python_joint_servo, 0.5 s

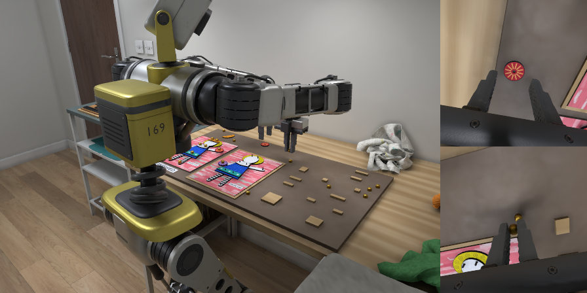R joints 84 15 -99 73 87 -78 54, 505 -47 64, 0 0 -100, 8 -100 0, 12. L joints 86 16 -104 57 95 -75 -45, 567 115 59, 1 0 -100, -100 -8 -1, 46. Torso joints 390. Base. Camera -427 -668 555, 63 67 -40, 72 -70 -3
right.servo_j([1.469, 0.256, -1.726, 1.270, 1.525, -1.367, 0.944])
right.gripper.move(0.012)
left.servo_j([1.500, 0.272, -1.812, 0.988, 1.656, -1.308, -0.779])
left.gripper.move(0.046)
torso.move(0.390)
base.move(0.000, 0.000, 0.000)

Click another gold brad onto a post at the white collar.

right.servo_j([1.477, 0.232, -1.746, 1.641, 1.463, -1.382, 1.344])
right.gripper.move(0.000)
left.servo_j([1.502, 0.273, -1.812, 0.990, 1.656, -1.309, -0.778])
